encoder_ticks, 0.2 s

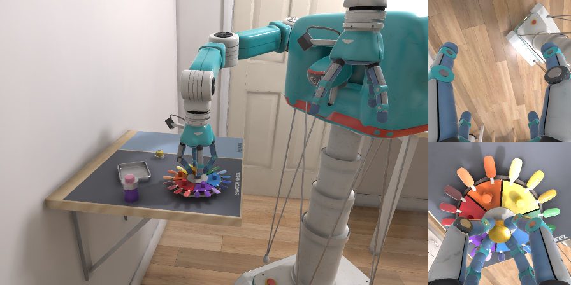R joints 85 10 -83 52 -91 78 71, 522 4 54, 0 -1 -100, -98 21 0, 21, tips 0 -17 123, 17 0 122, 0 18 122, -17 0 123. L joints 79 71 -51 132 -72 99 -10, 324 238 264, -1 0 -100, 0 -100 0, 126, tips 0 73 123, 73 0 123, 0 -73 123, -73 0 123. Torso joints 444. Base. Camera 750 584 383, -39 -84 -38, -91 41 3
3015,2161,1108,2641,1012,2937,2853,21,0,-17,123,17,0,122,0,18,122,-17,0,123,2944,2859,1470,3549,1230,3176,1936,126,0,73,123,73,0,123,0,-73,123,-73,0,123,444,0,0,2048

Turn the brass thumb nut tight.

3019,2165,1110,2648,1014,2942,2860,15,0,-18,123,18,0,122,0,19,122,-18,0,123,2944,2860,1470,3550,1231,3175,1936,126,0,73,123,73,0,123,0,-73,123,-73,0,123,445,0,0,2048
